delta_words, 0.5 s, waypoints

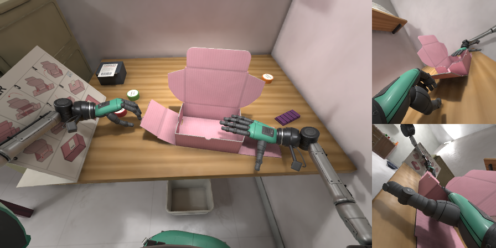R 196 532 357, -52 81 26, -79 -58 23, 96, tips 122 13 44, 26 145 95, 4 154 102, -18 145 98, -40 124 84. L -205 471 413, 59 80 4, -72 55 -43, 28, tips 15 -26 124, 21 -69 125, 4 -68 125, -12 -69 122, -28 -71 109. Base. Head 8 45. Camera 529, -1 77 64, 100 1 0

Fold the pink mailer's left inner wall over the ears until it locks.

R left 1 down 17 near 14 tipnear 10 tipleft 1i501498502m500500500r500500500l501499502 L right 48 up 24 near 2 tipaway 4 cw 7 tipright 1 open 1t500500500i500501500m500501500r500500500l500500500 E500500
